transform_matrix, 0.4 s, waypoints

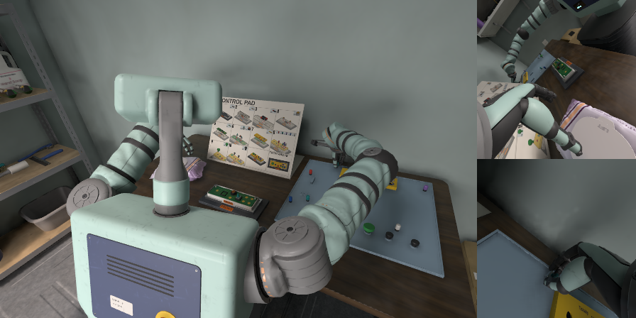R 783 -305 774, 0 0 -100, 93 -36 0, 11, tips 13 25 104, 18 50 105, 3 48 105. L 584 306 879, 0 0 -100, 13 99 0, 81, tips 13 10 103, 18 -89 104, 3 -90 105. Base. Camera -127 -263 1342, 78 34 -52, 35 -93 -9
right matrix: 0.357 0.934 -0.002 0.783 0.934 -0.357 0.003 -0.305 0.002 -0.003 -1.000 0.774; gripper: 0.011; thumb: 0.013 0.025 0.104; index: 0.018 0.050 0.105; middle: 0.003 0.048 0.105
left matrix: -0.991 0.135 -0.003 0.584 0.135 0.991 -0.004 0.306 0.003 -0.005 -1.000 0.879; gripper: 0.081; thumb: 0.013 0.010 0.103; index: 0.018 -0.089 0.104; middle: 0.003 -0.090 0.105
base: 0.000 0.000 0.000

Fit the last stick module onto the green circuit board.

right matrix: 0.335 0.942 -0.001 0.730 0.942 -0.335 -0.014 -0.260 -0.013 0.004 -1.000 0.804; gripper: 0.000; thumb: 0.014 0.035 0.101; index: 0.017 0.045 0.103; middle: 0.004 0.044 0.104
left matrix: -0.991 0.134 -0.003 0.583 0.134 0.991 -0.006 0.306 0.002 -0.006 -1.000 0.879
